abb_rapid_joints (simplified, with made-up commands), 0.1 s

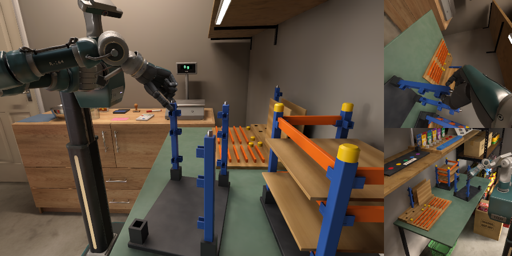R joints 82 105 -67 125 118 -53 -75, 418 -321 267, 60 -11 -79, 19 98 0, 14, tips 15 26 124, 16 66 126, 7 45 65, -10 41 58, -22 41 53. Torso joints 744. Base. Camera 526 -945 400, -7 95 -31, 100 7 -2
MoveAbsJ [81.7,104.5,-66.9,125.3,117.9,-52.8,-74.6], v10, fine, tool0;
g_MoveTo 14.5;
Set_thumb [14.9,26.1,124.3];
Set_index [15.5,65.8,125.7];
Set_middle [6.6,45.4,64.9];
Set_ring [-9.7,41.0,58.2];
Set_little [-21.9,40.5,52.8];
Set_torso [744.4];
Set_base [0.0,0.0,0.0];

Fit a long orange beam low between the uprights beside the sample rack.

g_MoveTo 15.5;
Set_thumb [14.7,25.4,124.3];
Set_index [15.5,68.0,125.7];
Set_middle [6.6,43.4,71.9];
Set_ring [-9.7,40.0,64.2];
Set_little [-20.9,39.5,58.9];
Set_base [0.0,0.1,0.0];
